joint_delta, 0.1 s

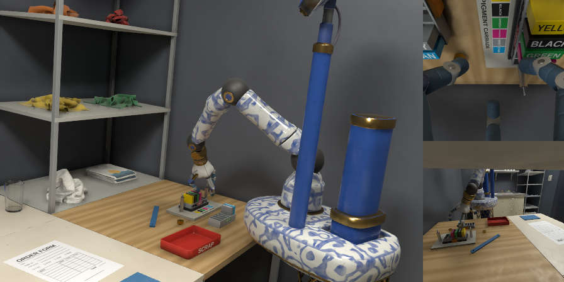R joints -41 49 -31 102 -12 34 39, 551 27 113, 17 -47 -87, 97 -10 24, 66, tips 0 -41 147, 36 21 147, -35 20 146. Torso joints 524. Base. Camera -920 1199 687, 77 -61 -19, -60 -79 10

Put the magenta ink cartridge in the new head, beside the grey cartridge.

R531535522392512557480499t500499500i500500500m500500500
